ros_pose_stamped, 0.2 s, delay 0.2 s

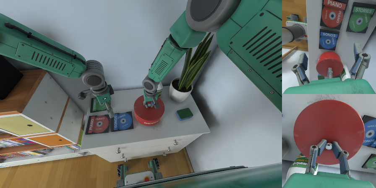R 472 -118 100, 0 0 -100, 1 100 0, 17. L 433 113 210, 0 0 -100, 94 35 1, 116. Base. Head -9 52. Camera 117 -11 684, 61 -9 -79, -15 -99 0
right_pose: {position: {x: 0.4723, y: -0.1181, z: 0.1000}, orientation: {x: 0.006, y: 1.000, z: -0.002, w: 0.001}}
right_gripper: {position: 0.0169}
left_pose: {position: {x: 0.4328, y: 0.1127, z: 0.2103}, orientation: {x: 0.568, y: 0.823, z: 0.003, w: 0.000}}
left_gripper: {position: 0.1158}
base: {forward: 0.0000, left: 0.0000, turn_left: 0.000}
head: {pan: -0.150, tilt: 0.902}

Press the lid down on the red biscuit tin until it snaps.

right_pose: {position: {x: 0.4735, y: -0.1186, z: 0.0995}, orientation: {x: 0.005, y: 1.000, z: -0.002, w: 0.000}}
right_gripper: {position: 0.0006}
left_pose: {position: {x: 0.4341, y: 0.1127, z: 0.2097}, orientation: {x: 0.568, y: 0.823, z: 0.003, w: 0.000}}
base: {forward: 0.0000, left: 0.0001, turn_left: 0.000}
